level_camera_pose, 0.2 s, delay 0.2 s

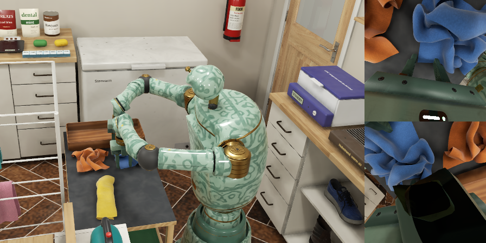R -199 1091 1639, 0 100 0, -99 0 -13, 45. L -165 1117 1516, 4 100 0, 96 -4 28, 43. Base. Camera 1132, 4 50 87, 100 -8 0
R450773660500600500401500487045 L459779629504600500596496528043 B500500500

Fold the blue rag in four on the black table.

R450776660499600500401499487045 L459781629504600500596496528043
